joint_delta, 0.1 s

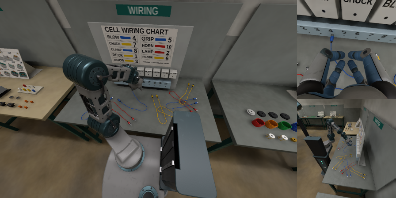R joints 38 74 3 132 -13 14 115, 113 -507 145, 3 -54 -84, -77 53 -36, 17, tips 0 -19 157, 19 0 157, 0 18 157, -19 0 158. Torso joints 590. Base. Head -83 52. Camera -51 88 736, 7 -62 -78, -99 -12 0

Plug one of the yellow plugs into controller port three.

R581540494493439592376494t500504498i494500498m500494498r505500497 B500500500
